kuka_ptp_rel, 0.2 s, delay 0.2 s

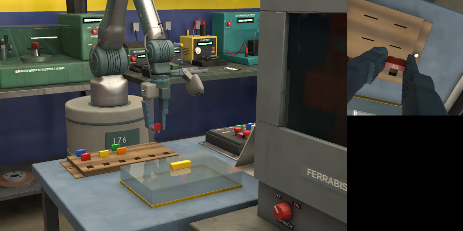R joints -2 21 126 0 33 2, 455 10 91, 0 0 -100, 1 100 0, 28. Torso joints 222. Base. Camera 1811 -702 499, -85 48 -24, 49 87 0

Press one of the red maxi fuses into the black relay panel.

PTP_REL {A1 -5.99, A2 2.09, A3 -3.75, A4 0.02, A5 1.68, A6 5.97}
GRIP(0.0)
